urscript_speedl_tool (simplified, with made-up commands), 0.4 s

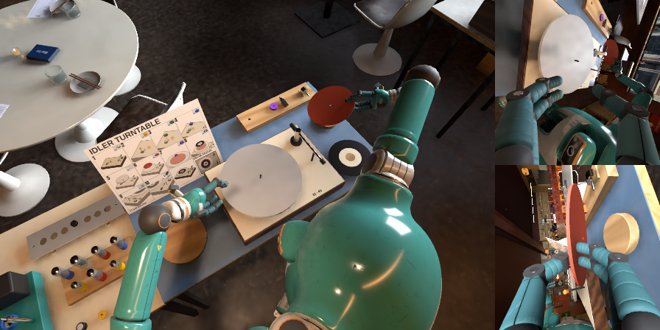R 379 939 823, -97 22 8, 22 98 -1, 0, tips 0 -9 145, 12 5 144, -12 7 143. L -114 782 353, 52 64 56, 44 -77 47, 44, tips 0 31 145, 12 -30 147, -12 -30 146. Base. Camera 1063, -4 87 49, 100 4 0

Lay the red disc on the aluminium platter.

right: speedl(in_tool([0.000, -0.044, -0.011, 0.01, 0.00, 0.01]), a=5)
right: rq_move(255)
right: set_thumb([0.000, 0.002, -0.003])
right: set_index([0.000, 0.003, 0.003])
right: set_middle([0.000, 0.000, 0.000])
left: speedl(in_tool([0.000, 0.000, 0.000, 0.00, 0.00, 0.00]), a=5)
left: rq_move(167)
left: set_thumb([0.000, 0.000, 0.000])
left: set_index([0.000, 0.000, 0.000])
left: set_middle([0.000, 0.000, 0.000])
set_base([0.000, 0.000, 0.000])
